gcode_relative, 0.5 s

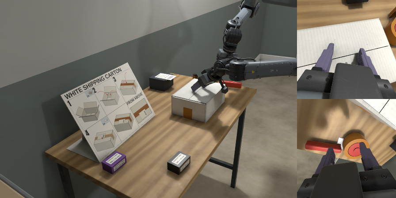R 182 -251 138, 14 -18 -97, 98 -10 16, 62. L 373 -117 123, 27 -67 -69, -93 -37 0, 60. Camera 840 1016 659, -16 -88 -44, -98 20 -5

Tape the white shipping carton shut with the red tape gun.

T1 G91 G1 X-16.5 Y-19.1 Z-16.9 A-3.9 B2.2 C19.2 S61.7
T2 G91 G1 X0.0 Y-0.1 Z0.0
